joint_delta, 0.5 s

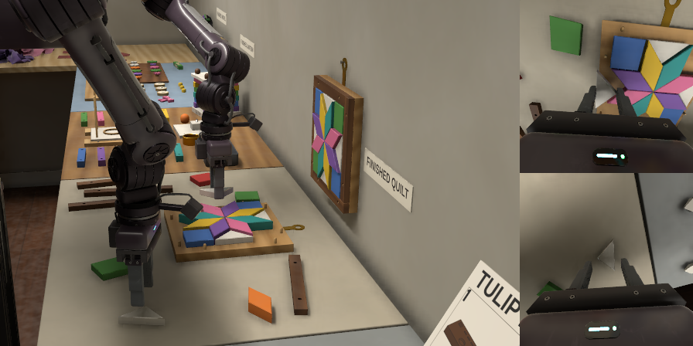R joints 37 82 -100 121 -32 -34 -53, 194 -319 56, 0 0 -100, -28 -96 0, 54. L joints 61 29 -100 92 -65 -26 -30, 383 96 63, 0 0 -100, 1 -100 0, 37. Torso joints 891. Base. Camera 151 -1359 600, 21 92 -32, 98 -22 1

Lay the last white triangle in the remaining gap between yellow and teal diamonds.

R500496501501497495505500 L500502500501501500499495 B500500500
